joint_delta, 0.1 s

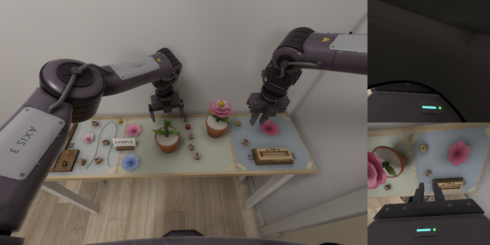R joints 118 45 -130 96 -68 17 137, 511 -277 145, 0 0 -100, 2 -100 0, 24. L joints 90 -2 -122 41 -67 24 150, 620 57 50, 0 0 -100, 20 -98 0, 110. Torso joints 728. Base. Camera 132 -4 632, 61 -1 -79, -2 -100 0

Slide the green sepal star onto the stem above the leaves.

R467520492427504497446500 L493502518489488488484460 T499 B500500500
